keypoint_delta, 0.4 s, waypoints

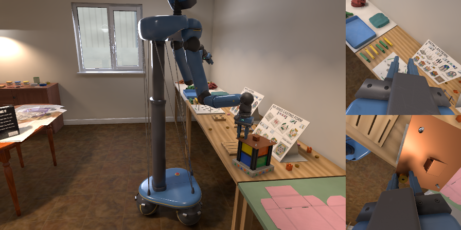R 411 529 1215, 0 100 -1, 82 0 -58, 31. L 380 208 2304, 57 65 51, 67 0 -74, 26. Base. Camera 1523, 0 31 95, 100 -1 0

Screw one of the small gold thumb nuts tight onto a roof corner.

R499501500510500468491500532 L500500500 B500500500
